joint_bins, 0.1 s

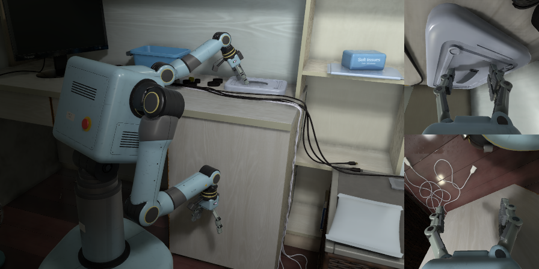R joints -1 -1 116 -1 -96 0, 331 -237 334, 0 0 -100, 0 100 0, 104. L joints 101 -18 38 3 -87 -19, 822 -9 804, 48 -25 -84, 58 81 9, 70. Torso joints 98. Camera -632 -1084 1260, 68 63 -38, 68 -73 2

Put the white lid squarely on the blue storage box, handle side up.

128 128 128 128 128 128 255 130 128 125 126 126 129 172 128
